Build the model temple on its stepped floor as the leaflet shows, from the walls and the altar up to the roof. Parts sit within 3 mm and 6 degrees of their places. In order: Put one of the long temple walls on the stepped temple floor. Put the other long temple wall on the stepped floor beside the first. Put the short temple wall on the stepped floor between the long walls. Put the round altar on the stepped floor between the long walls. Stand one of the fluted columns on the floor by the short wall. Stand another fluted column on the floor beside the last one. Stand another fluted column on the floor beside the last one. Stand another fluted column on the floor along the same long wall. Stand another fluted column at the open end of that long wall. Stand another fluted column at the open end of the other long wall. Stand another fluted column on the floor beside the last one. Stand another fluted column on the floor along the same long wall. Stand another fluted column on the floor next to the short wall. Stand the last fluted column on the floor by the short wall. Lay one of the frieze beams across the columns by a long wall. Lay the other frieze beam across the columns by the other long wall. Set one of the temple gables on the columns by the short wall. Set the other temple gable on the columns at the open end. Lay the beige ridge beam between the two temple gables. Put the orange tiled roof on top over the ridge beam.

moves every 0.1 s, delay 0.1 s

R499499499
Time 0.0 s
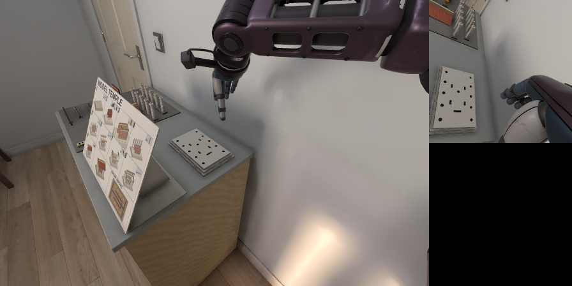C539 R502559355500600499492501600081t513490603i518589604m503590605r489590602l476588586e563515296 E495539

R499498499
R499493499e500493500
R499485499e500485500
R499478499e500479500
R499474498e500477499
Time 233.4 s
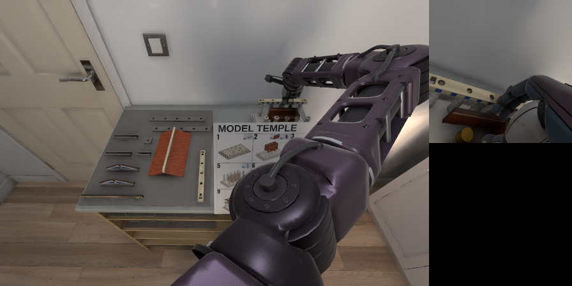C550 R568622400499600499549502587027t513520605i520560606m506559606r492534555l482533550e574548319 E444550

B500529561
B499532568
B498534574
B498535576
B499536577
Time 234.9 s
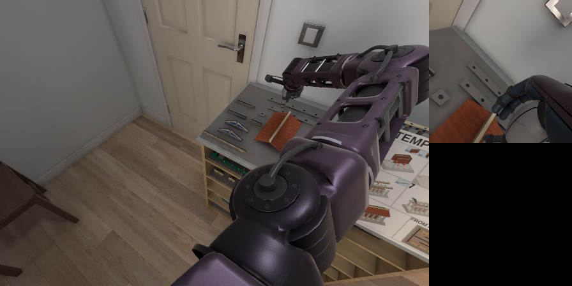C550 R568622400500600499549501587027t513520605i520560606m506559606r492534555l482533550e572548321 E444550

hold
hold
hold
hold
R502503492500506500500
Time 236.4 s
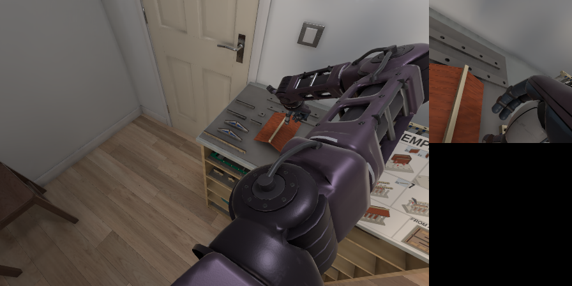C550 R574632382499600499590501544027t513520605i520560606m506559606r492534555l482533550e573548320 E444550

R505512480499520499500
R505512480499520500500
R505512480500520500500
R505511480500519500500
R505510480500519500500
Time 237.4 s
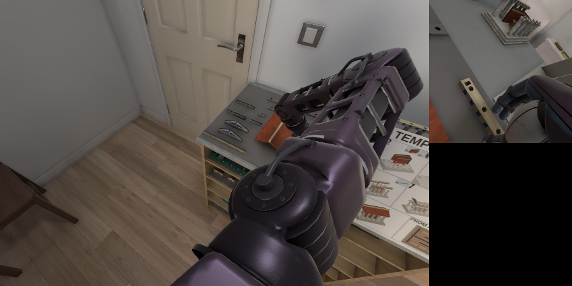C550 R580644363499600500597501475027t513520605i520560606m506559606r492534555l482533550e570551323 E444550

R504507484500519500500
R504507486500518499500
R503508488500516499500e491502508
R501505493500510500500
hold
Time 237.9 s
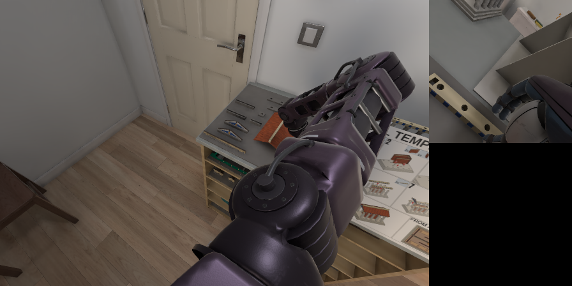C550 R582648356500600500584500446027t513520605i520560606m506559606r492534555l482533550e569553324 E444550

hold
R500499499
hold
R500502499
R501507499500499499500
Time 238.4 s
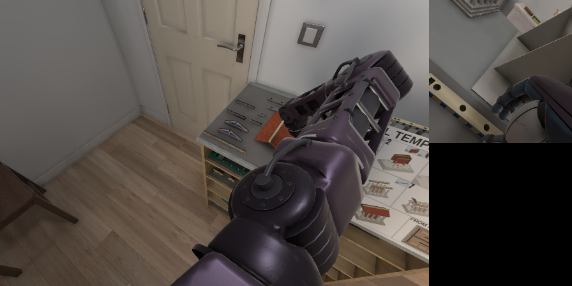C550 R582648356500600500584500445027t513520605i520560606m506559606r492534555l482533550e568553325 E444550

R501511499
R500512499
R499510499t500506500i500494500m500494500
R499506499
R499503499i500494500m500494500
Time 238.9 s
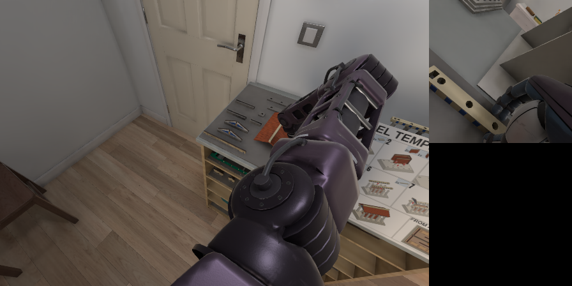C550 R583654355500600500584500446022t513522605i520557606m506556606r492534555l482533550e566556327 E444550

Rt500505500i500494500m500494500
Rt500500499m500498500
Rt500503499i500498499m500498499
Rr500500499l500500499
R499499500i499500499r500500498
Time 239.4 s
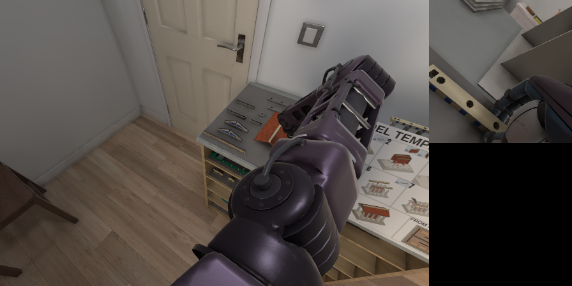C550 R583654355500600500584500446017t512523605i520552606m506552606r492534555l482533550e565556328 E444550

R499496500l500500498
R498493500
R494487501500495500500i500499500
R489481503500488500500
R485480505501483500500
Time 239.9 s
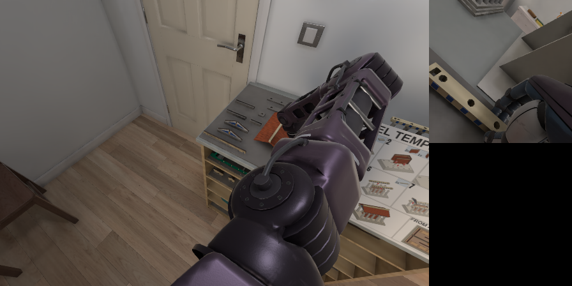C550 R582651356500600500587500450017t512524605i520553605m506553606r492534553l482533548e567555326 E444550

R483482506501482500500
R480484508501481500500
R479485509501480500500
R478486510501480500500
R479486510501480500500
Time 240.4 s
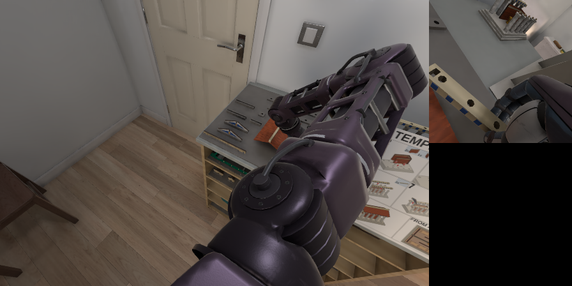C550 R573642360500600502598500482017t513524605i520553606m506553606r492534553l482533548e570549323 E444550

R478487511501480500500
R478488511500480500500
R478489511500480500500
R478489511500480500500
R478489512501480500500
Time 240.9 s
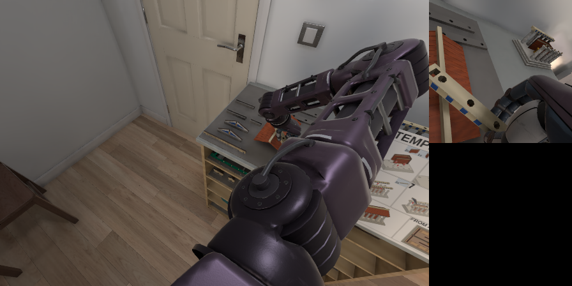C550 R562636366499600502598500518017t512524605i520553606m506553606r492534553l482533548e571547322 E444550

R478490512501481500500
R478490512500480500500
R478491512500480500500
R479491512500480500500
R479492511500480500500
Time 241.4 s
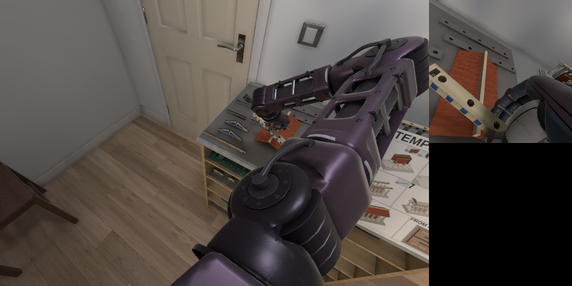C550 R551631373499600502586500551017t513524605i520553606m506553606r492534553l482533548e571546322 E444550

R479492511500480500500
R479493511500480500500
R480494511500480500500
R480494511500480500500
R481495510500480500500
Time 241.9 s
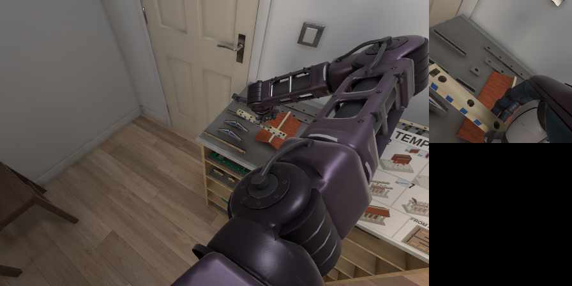C550 R541627379499600501563500578017t513524605i520553606m506553606r492534553l482533548e570546323 E444550

R481495509500480500500
R483496508501481500500
R483496508501480500500
R484497508500480499500
R484497508500481499500
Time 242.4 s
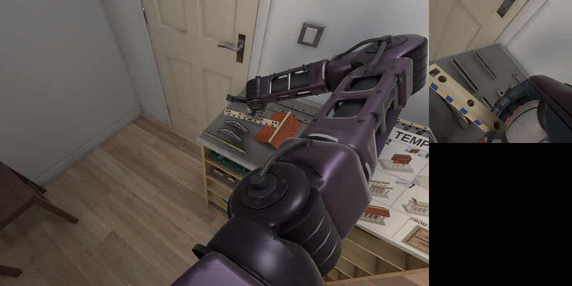C550 R532625384499600501531500595017t513524605i520553606m506553606r492534553l482533548e569546323 E444550

R482497507500482500500
R481496507501484500500
R488496505501491500500
R495498501
hold
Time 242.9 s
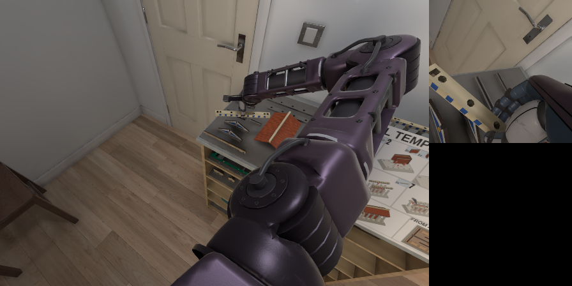C550 R526624387500600501507499600017t513524605i520553606m506553606r492534553l482533548e568546324 E444550

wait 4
R500499500
hold
hold
hold
B498498499
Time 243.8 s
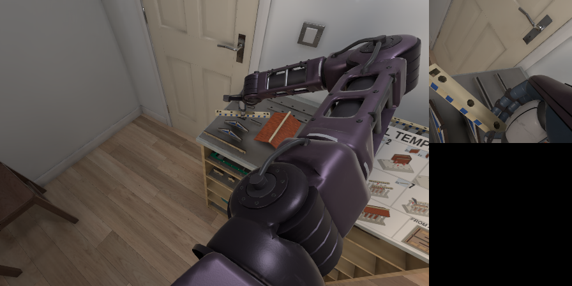C550 R526624388500600501507499600017t513524605i520553606m506553606r492534553l482533548e568546324 E444550

B492492498
B483484496
B473476493
B465469490
B459463489
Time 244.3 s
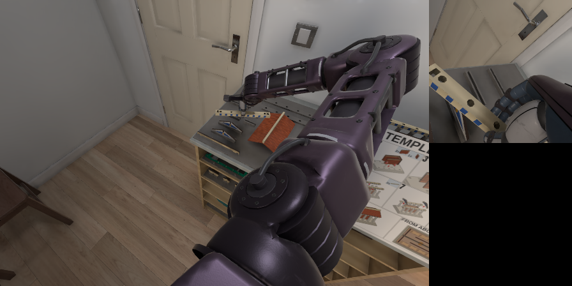C550 R527624388500600501507499600017t513524605i520553606m506553606r492534553l482533548e570546324 E444550

B454459488
B452457487
R499499498 B450456486
B452457486
B455460488
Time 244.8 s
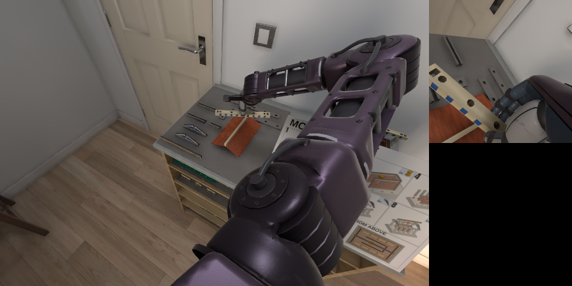C550 R526624388500600501507499600017t513524605i520553606m506553606r492534553l482533548e568546324 E444550

B460464489
B466470491
B474477493
B483485495
B493493498
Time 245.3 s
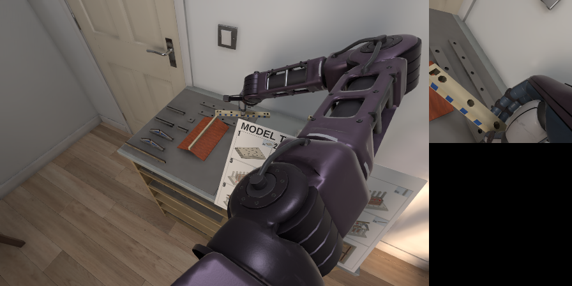C550 R525624387499600501507499600017t512524605i520553606m506553606r492534553l482533548e567546324 E444550

hold
hold
hold
hold
hold
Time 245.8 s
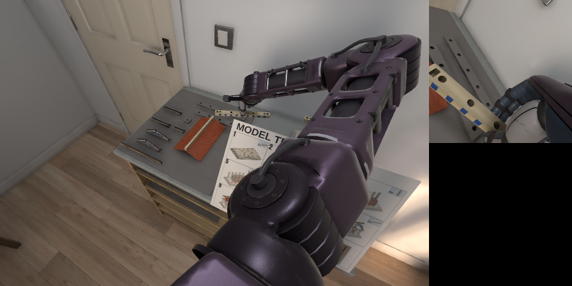C550 R526624387500600501507499600017t513524605i520553606m506553606r492534553l482533548e569546324 E444550

hold
hold
R511499494500501500500
R527498488500503500500
R542496481499506499500
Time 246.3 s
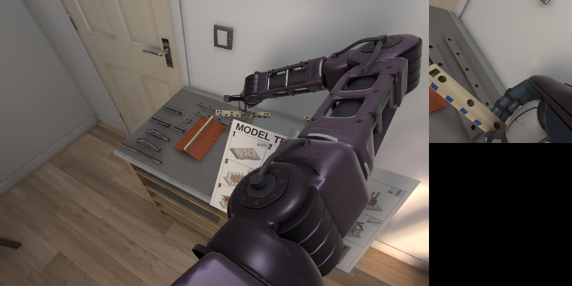C550 R527624387500600501507499600017t513524605i520553606m506553606r492534553l482533548e569545323 E444550

R549495478499509499500
R552496476499510499500
R552497476499510500500
R553498475499509500500
R552499475500509499500
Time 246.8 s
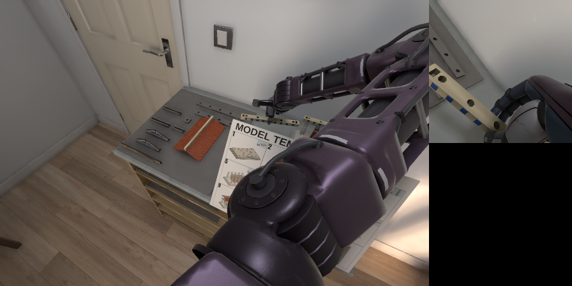C550 R552622376500600500522500598017t513524605i520553606m506553606r492534553l482533548e577535311 E444550

R552499475500509499500
R551499475500509500500
R552499476500508500500
R551500476500508500500
R547501478500508499500
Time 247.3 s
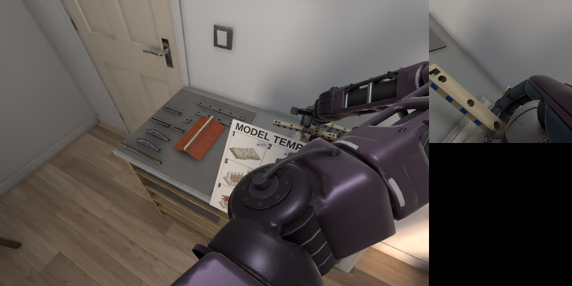C550 R579622364500600500537500593017t513524605i520553606m506553606r492534553l482533548e583530296 E444550

R540502481500507499500
R529506486499505500500
R518509491499504500500
R507507496
hold
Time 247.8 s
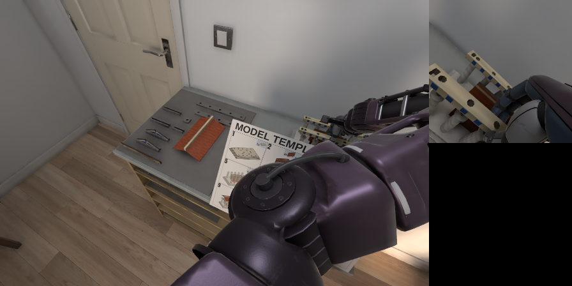C550 R598625355500600500547500588017t513524605i520553606m506553606r492534553l482533548e586531289 E444550

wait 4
R498499500
hold
hold
hold
R499503501501499500500
R499507501
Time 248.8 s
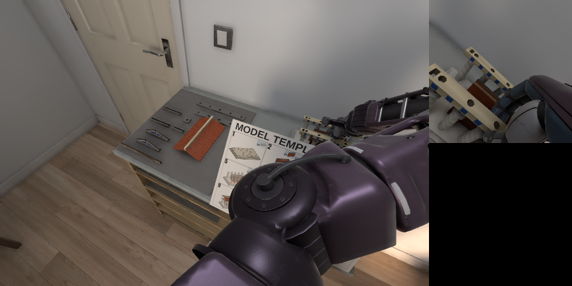C550 R599625355500600499547500588017t513524605i520553606m506553606r492534553l482533548e586532289 E444550

R499507501
R499504500
R498503500
R498503499
hold
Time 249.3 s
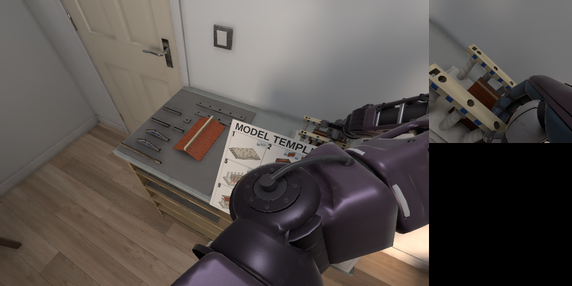C550 R599628356500600500546500589017t513524605i520553606m506553606r492534553l482533548e587535289 E444550

hold
hold
R499501500
R498503500t501502499
R498503500t500501500i500499500m500499500
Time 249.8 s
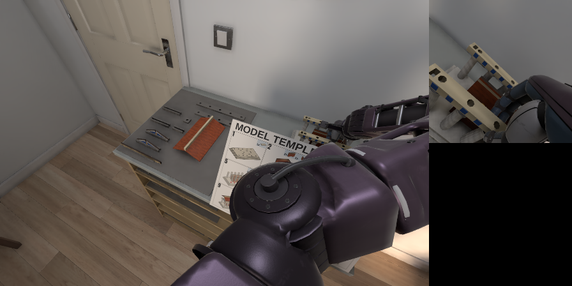C550 R599629355500600500547500589017t513524605i520553606m506553606r492534553l482533548e588536289 E444550

Rt500499500i500501500m500501500
Rt500497500i500504500m500504500
Rt500495500i500506500m500506500
Ri500506500m500506500r500500501l500500501
Rt500498500i500503500
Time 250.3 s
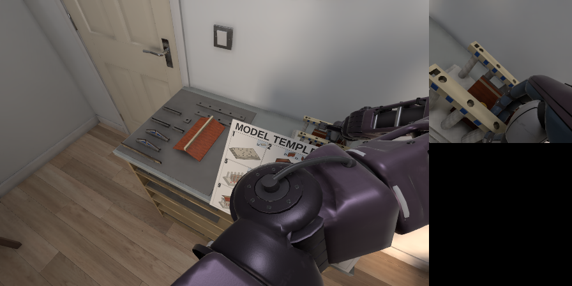C550 R599630356500600500547500589023t513521605i520557606m506556606r492534553l482533548e588537289 E444550

Rr500500502l500500502
hold
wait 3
R499494500
R497487500501500500500
R488482503503500499500
